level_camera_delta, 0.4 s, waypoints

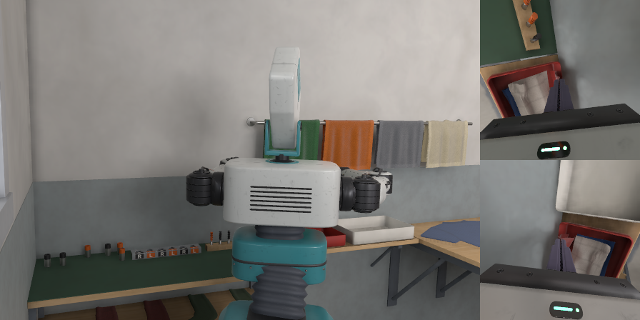R 386 496 1993, -20 81 55, 28 58 -76, 2. L 178 497 1914, -20 81 55, -29 -58 76, 2. Base. Camera 609, 0 13 99, 100 -2 0

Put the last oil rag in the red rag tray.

R514531463481499493498 L513531463480500493498
